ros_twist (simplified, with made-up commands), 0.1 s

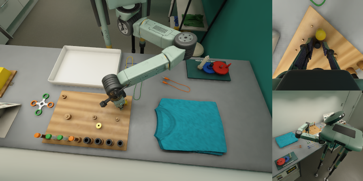R 614 -195 28, 0 0 -100, 97 23 0, 31. Base. Camera 875 -183 720, -42 14 -90, 33 95 0

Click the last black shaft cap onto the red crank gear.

twist: {linear: {x: 0.000, y: 0.000, z: 0.000}, angular: {x: 0.00, y: 0.00, z: 0.00}}
gripper: {position: 0.000}
cmd_vel: {linear: {x: 0.000, y: 0.000}, angular: {z: 0.00}}
